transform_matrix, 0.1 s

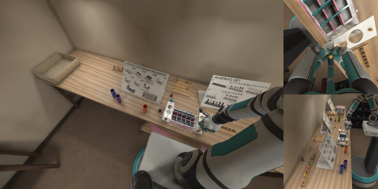R 375 -132 922, 0 0 -100, 6 -100 0, 13, tips 0 -15 145, 14 -5 146, 8 12 146, -9 12 146, -14 -5 146. Base. Camera 8 212 1676, 52 20 -83, 36 -93 0
matrix: 0.998 0.055 -0.003 0.375 0.055 -0.998 0.000 -0.132 -0.003 0.000 -1.000 0.922; gripper: 0.013; thumb: 0.000 -0.015 0.145; index: 0.014 -0.005 0.146; middle: 0.008 0.012 0.146; ring: -0.009 0.012 0.146; little: -0.014 -0.005 0.146
base: 0.000 0.000 0.000

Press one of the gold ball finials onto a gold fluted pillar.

matrix: 0.998 0.055 -0.002 0.374 0.055 -0.998 -0.001 -0.131 -0.002 0.001 -1.000 0.916; gripper: 0.000; thumb: 0.000 -0.011 0.143; index: 0.004 -0.001 0.141; middle: 0.004 0.006 0.142; ring: -0.004 0.005 0.142; little: -0.006 -0.001 0.142
